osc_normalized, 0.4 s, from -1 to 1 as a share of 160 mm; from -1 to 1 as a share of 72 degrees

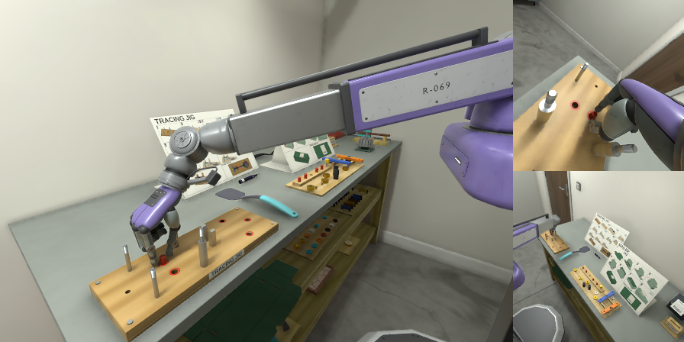R 645 381 39, -5 0 -100, 22 98 -2, 2, tips 15 32 123, 15 65 123, 7 33 74, -8 29 67, -18 31 59. Base. Camera 282 664 358, 43 -84 -32, -89 -46 -1

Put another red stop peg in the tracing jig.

[-0.002, -0.001, 0.024, 0.000, 0.000, 0.000, 0.86, 0.000, 0.001, -0.006, 0.002, -0.009, -0.003, 0.000, 0.004, 0.045, 0.000, 0.003, 0.029, -0.002, 0.000, 0.045, 0.000, 0.000, 0.000]
